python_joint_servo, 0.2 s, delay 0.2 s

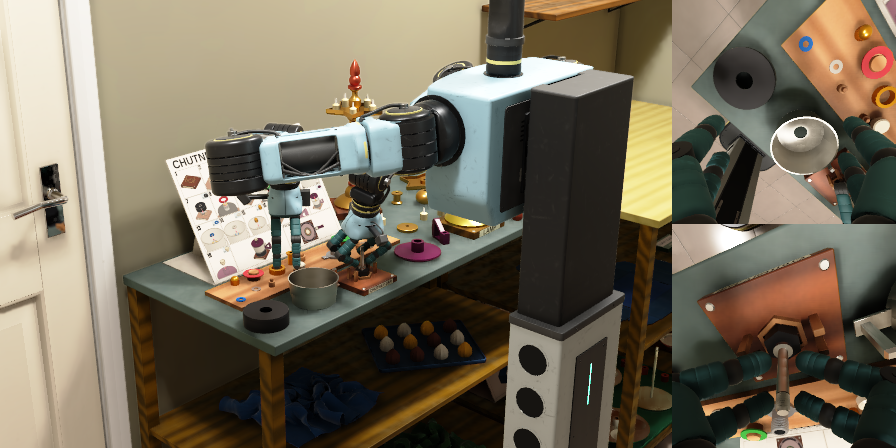R joints 83 12 -114 101 -117 73 -152, 401 -5 35, 24 -8 -97, 32 95 0, 16, tips 19 -16 109, 19 16 109, -19 16 109, -19 -16 109. L joints 83 58 -96 120 -100 81 20, 403 200 129, 0 0 -100, 74 -68 0, 101, tips 18 59 131, 19 -59 131, -19 -59 131, -19 59 131. Torso joints 736. Base. Camera -919 1446 887, 64 -67 -36, -73 -69 -1
right.servo_j([1.441, 0.201, -1.997, 1.770, -2.047, 1.267, -2.652])
right.gripper.move(0.016)
right.move_thumb(0.019, -0.016, 0.109)
right.move_index(0.019, 0.016, 0.109)
right.move_middle(-0.019, 0.016, 0.109)
right.move_ring(-0.019, -0.016, 0.109)
left.servo_j([1.443, 1.012, -1.673, 2.095, -1.744, 1.421, 0.358])
left.gripper.move(0.101)
left.move_thumb(0.018, 0.059, 0.131)
left.move_index(0.019, -0.059, 0.131)
left.move_middle(-0.019, -0.059, 0.131)
left.move_ring(-0.019, 0.059, 0.131)
torso.move(0.736)
base.move(0.000, 0.000, 0.000)

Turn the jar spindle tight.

right.servo_j([1.435, 0.200, -2.002, 1.765, -2.053, 1.262, -2.648])
right.gripper.move(0.003)
right.move_thumb(0.019, -0.009, 0.109)
right.move_index(0.019, 0.009, 0.109)
right.move_middle(-0.019, 0.009, 0.109)
right.move_ring(-0.019, -0.009, 0.109)
left.gripper.move(0.102)
